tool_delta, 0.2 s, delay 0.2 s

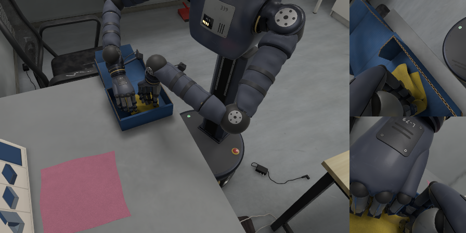R -122 792 688, 18 94 -30, 35 -35 -87, 0, tips 16 39 123, 22 51 126, 4 50 125, -13 47 121, -28 49 110. L -41 793 725, 5 94 -33, 35 -33 -88, 0, tips 16 -38 125, 18 -53 126, 3 -50 126, -13 -47 121, -28 -49 109. Base. Camera 1633, 4 77 64, 100 -6 0

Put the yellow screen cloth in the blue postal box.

R500507513496500500500t501518493i497486494m500494497r500500500l500500500 L502509513496500501500t502477490i501516494m501507496r500500500l500500500 B500500500
